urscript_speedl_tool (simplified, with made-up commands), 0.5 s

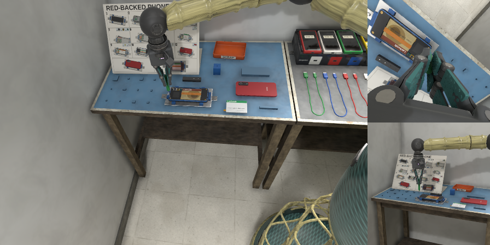R -127 627 670, 1 100 0, -97 1 -22, 6. Base. Camera 1585, -8 81 59, 100 9 0

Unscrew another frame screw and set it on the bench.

speedl(in_tool([0.000, 0.000, 0.000, 0.00, -0.01, -1.93]), a=5)
rq_move(255)
set_base([0.000, 0.000, 0.000])
